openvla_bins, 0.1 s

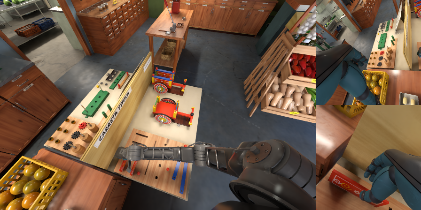R -228 354 791, -1 58 81, -95 -25 17, 31, tips 15 24 125, 24 70 125, 6 70 125, -10 40 66. L -463 311 103, 0 58 82, 33 77 -55, 96, tips 15 12 123, 21 -106 124, 4 -106 125, -13 -107 122. Base. Head -48 55. Camera 1806, 0 -58 -81

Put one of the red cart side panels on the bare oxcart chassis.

129 129 130 128 128 126 54 128 128 128 128 128 128 128 128 128 128 128 128 128 128 128 128 128 128 255 128 128 128 128 128 128 128 128 128 128 128 128 128 128 128 128 128
